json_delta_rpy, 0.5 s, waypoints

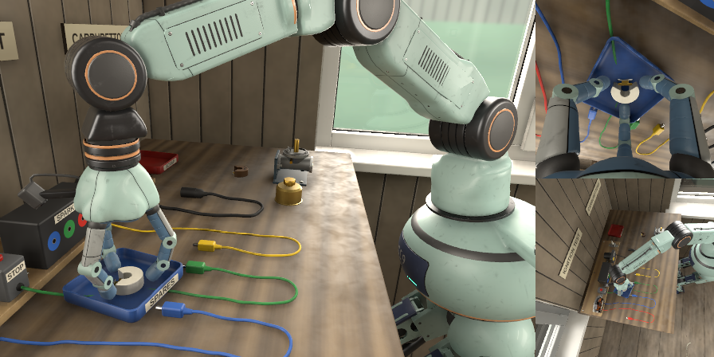R 555 294 24, 0 1 -100, -32 -95 -1, 50, tips 0 -33 147, 28 16 147, -29 16 146. Base. Camera 403 728 325, -6 -93 -36, -100 5 4

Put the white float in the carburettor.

{"arm": {"position": {"x": 0.2, "y": 0.1, "z": -0.8}, "grip": 0.28, "thumb": {"thumb_x": 0.0, "thumb_y": 5.0, "thumb_z": 0.0}, "index": {"index_x": -4.0, "index_y": -2.0, "index_z": 0.0}, "middle": {"middle_x": 4.0, "middle_y": -2.0, "middle_z": 0.0}}}
